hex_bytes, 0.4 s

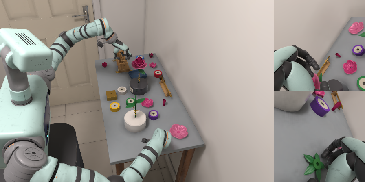R 135 956 664, 0 100 0, 33 0 94, 29, tips 13 11 91, 13 68 91, 5 37 63. L -68 646 971, -1 100 0, -100 -1 4, 16, tips 14 -20 90, 14 -59 91, 5 -37 62. Base. Camera 1754, 1 67 75, 100 -1 0

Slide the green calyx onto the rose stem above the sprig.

803801805800800800BB580D84180080D7BE7FF800800800800800800800800800CDB800800800800800800800800800800800800
